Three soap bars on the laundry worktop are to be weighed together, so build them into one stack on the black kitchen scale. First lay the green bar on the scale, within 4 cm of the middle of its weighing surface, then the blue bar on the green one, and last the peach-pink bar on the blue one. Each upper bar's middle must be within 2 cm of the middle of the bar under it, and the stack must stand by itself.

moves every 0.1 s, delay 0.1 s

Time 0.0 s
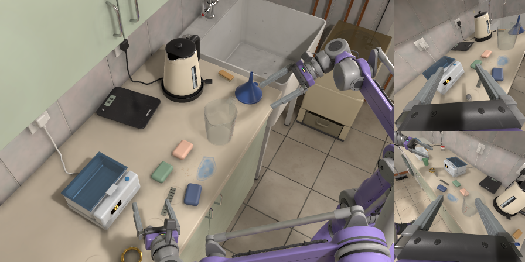C552 R552725458416550477471496596080e620686370 L465745375470529591594524523080e577685315

hold
R497502499
R491505498500499500500
R481511495501497499500
R470517492501494498500
R461521490501492497500
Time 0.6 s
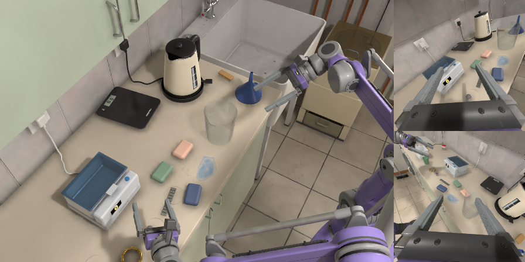C552 R546729457418551475468495595080e621686371 L465745375470529591594524523080e577685315

R457523489502491497500
R455524488502489497500
R455524488502488496500
R455524488502488496500
R455524489503488496500
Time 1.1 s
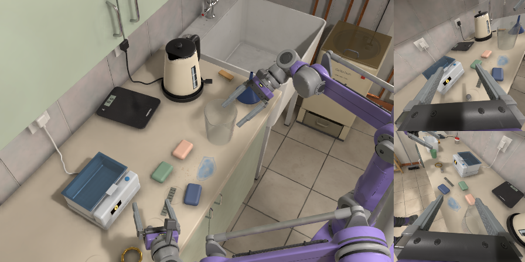C552 R522742450428557460449495586080e619685385 L465745375470529591594524523080e577685315

R455523489503487496500
R455523490502487495500
R455524491502487495500
R455524491502487496500
R456525492502488497500
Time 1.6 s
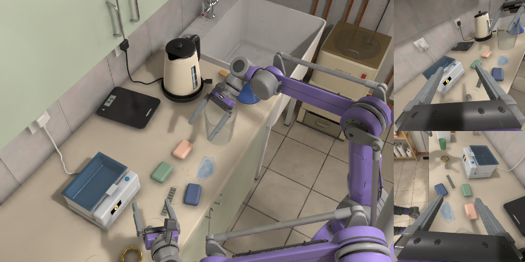C552 R497755444445564447429497570080e604689404 L465745375470529591594524523080e577685315

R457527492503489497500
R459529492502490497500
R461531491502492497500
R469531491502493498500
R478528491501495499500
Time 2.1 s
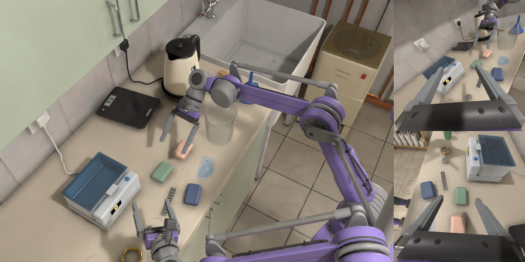C552 R474771439460569440417499555080e583703416 L465745375470529591594524523080e577685315

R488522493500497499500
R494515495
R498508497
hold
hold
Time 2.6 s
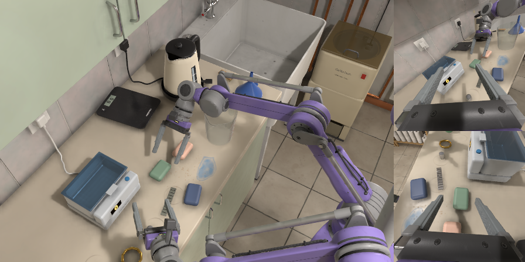C552 R469780436463570439414500551080e575709419 L465745375470529591594524523080e577685315

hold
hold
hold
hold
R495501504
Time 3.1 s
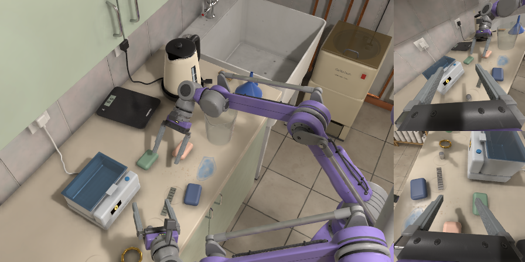C552 R469780436463570439414500552080e576709418 L465745375470529591594524523080e577685315

R488501508
R478502516500501500500
R469503521500502501500
R468511517500503501500
R473520509
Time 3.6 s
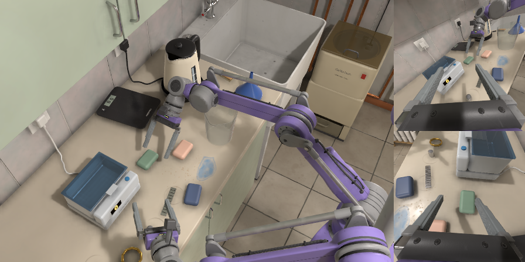C552 R458781444462570440415500553080e569718423 L465745375470529591594524523080e577685315

R482525500
R489525493499501500500
R494519493
R497512496
R500506498
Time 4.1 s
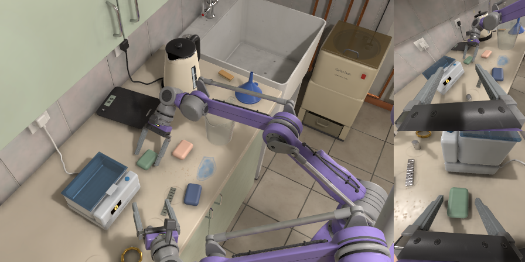C552 R451793443461569439416500555080e562730426 L465745375470529591594524523080e577685315

hold
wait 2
R500500500500500500460
R500500500500500500460
R500500500500500500460
R500500500500500500460
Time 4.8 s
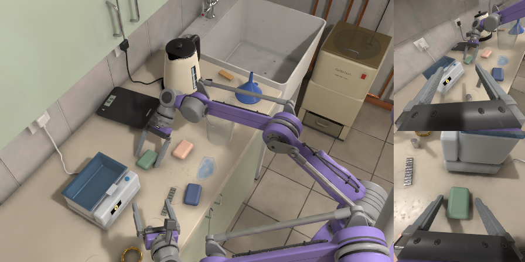C552 R451794442461569440416500555076e562730426 L465745375470529591594524523080e577685315

R500500500500500500460
R500500500500500500490
R500497500500500500490
R500491500500500500490
R499485502500502500500
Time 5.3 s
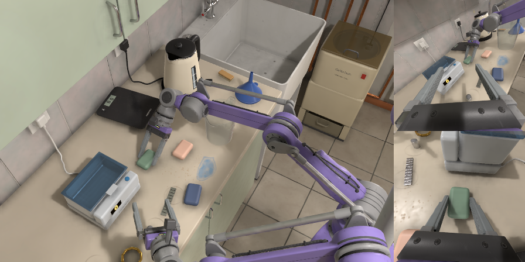C552 R451793442461569440416500555051e562729425 L465745375470529591594524523080e577685315

R497481507500506501500
R495482514500511501500
R493486521500515500500
R492490525500517500500
R492494525500518500500
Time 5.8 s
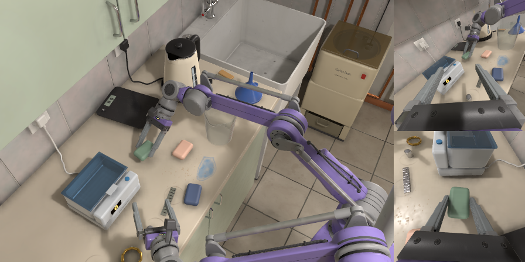C552 R449785448452569446426500567051e565725425 L465745375470529591594524523080e577685315

R492496524500518501500
R493497524500517501500
R493497524500517500500
R493497524501518500500
R493497523501518500500
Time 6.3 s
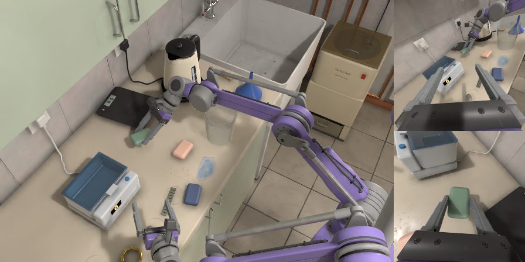C552 R444783462437569465451500587051e568721425 L465745375470529591594524523080e577685315

R494497522500517500500
R494498523500517500500
R494498524500518500500
R493497524500518500500
R494496524500517501500
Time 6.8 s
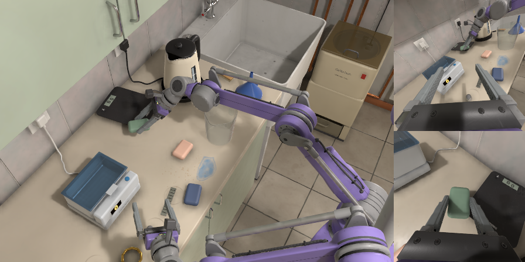C552 R441781475429569487483500599051e569718424 L465745375470529591594524523080e577685315

R494496525501517501500
R494497527501518500500
R493497529500518500500
R493498531500517500500
R494501530500515500500
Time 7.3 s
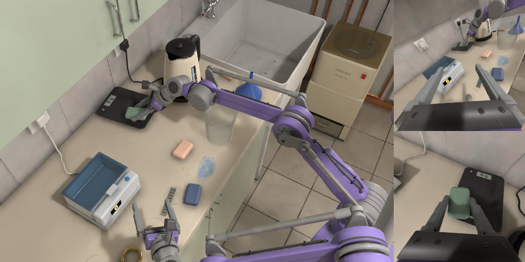C552 R437780489429569511516500599051e567721424 L465745375470529591594524523080e577685315

R495505526500512500500
R496508519501509500500
R498509510501505500500
R499507503500502500500
R500503500500501500500
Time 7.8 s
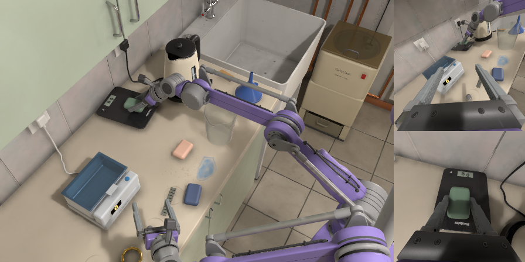C552 R435783501432569526535500594051e563729427 L465745375470529591594524523080e577685315

hold
hold
hold
R501503500
R501507500
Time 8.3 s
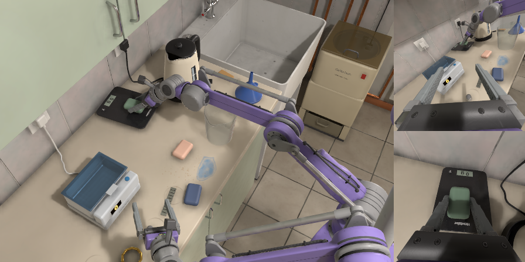C552 R435784501433569526536500593051e563729427 L465745375470529591594524523080e577685315

R500509500
R500510500
R500509500
R500507500
R500505500
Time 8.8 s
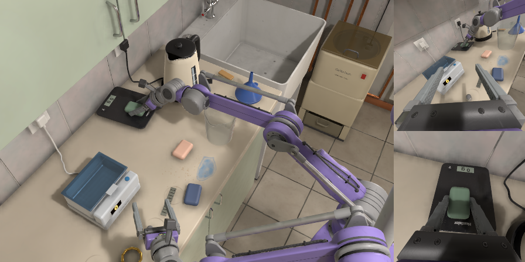C552 R435788501433569526536500593051e563730427 L465745375470529591594524523080e577685315

R500503500
hold
hold
R500501500500500500529 L503504503500501500500
L507509506499502499500
